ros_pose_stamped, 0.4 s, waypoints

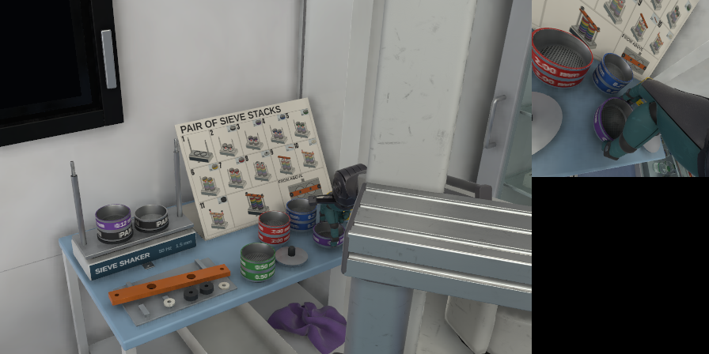R 579 360 28, 0 0 -100, 91 42 0, 75, tips 15 2 122, 24 94 122, 6 90 123, -8 30 74, -17 31 65. Base. Camera -677 154 814, 86 26 -45, 30 -96 2
pose: {position: {x: 0.5790, y: 0.3604, z: 0.0284}, orientation: {x: 0.540, y: 0.842, z: 0.000, w: 0.002}}
gripper: {position: 0.0749}
thumb: {thumb_x: 0.0151, thumb_y: 0.0018, thumb_z: 0.1221}
index: {index_x: 0.0238, index_y: 0.0936, index_z: 0.1220}
middle: {middle_x: 0.0059, middle_y: 0.0899, middle_z: 0.1228}
ring: {ring_x: -0.0081, ring_y: 0.0298, ring_z: 0.0739}
little: {little_x: -0.0169, little_y: 0.0312, little_z: 0.0654}
base: {forward: 0.0000, left: 0.0000, turn_left: 0.000}

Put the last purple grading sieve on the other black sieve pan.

pose: {position: {x: 0.5712, y: 0.3729, z: 0.0905}, orientation: {x: 0.525, y: 0.851, z: 0.000, w: 0.003}}
gripper: {position: 0.0599}
thumb: {thumb_x: 0.0159, thumb_y: 0.0231, thumb_z: 0.1211}
index: {index_x: 0.0228, index_y: 0.0848, index_z: 0.1239}
middle: {middle_x: 0.0060, middle_y: 0.0813, middle_z: 0.1220}
ring: {ring_x: -0.0080, ring_y: 0.0281, ring_z: 0.0675}
little: {little_x: -0.0156, little_y: 0.0300, little_z: 0.0597}
base: {forward: 0.0000, left: 0.0001, turn_left: 0.000}
